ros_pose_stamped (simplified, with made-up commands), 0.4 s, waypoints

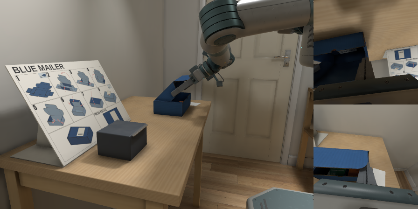R 647 -120 871, 78 -7 -62, -9 -100 0, 2. L 662 77 871, 78 -5 -62, 6 100 -1, 2. Base. Camera 441 1036 1055, 30 -92 -24, -95 -31 0
right_pose: {position: {x: 0.6470, y: -0.1197, z: 0.8713}, orientation: {x: 0.898, y: -0.042, z: 0.437, w: 0.021}}
right_gripper: {position: 0.0021}
left_pose: {position: {x: 0.6625, y: 0.0765, z: 0.8707}, orientation: {x: 0.024, y: 0.900, z: -0.016, w: 0.435}}
left_gripper: {position: 0.0019}
base: {forward: 0.0000, left: 0.0000, turn_left: 0.000}

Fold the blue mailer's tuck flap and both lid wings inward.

right_pose: {position: {x: 0.6145, y: -0.1538, z: 0.8868}, orientation: {x: 0.902, y: -0.032, z: 0.429, w: 0.035}}
right_gripper: {position: 0.0519}
left_pose: {position: {x: 0.6603, y: 0.0763, z: 0.8677}, orientation: {x: 0.032, y: 0.903, z: -0.021, w: 0.428}}
left_gripper: {position: 0.0001}
base: {forward: 0.0000, left: -0.0001, turn_left: 0.000}
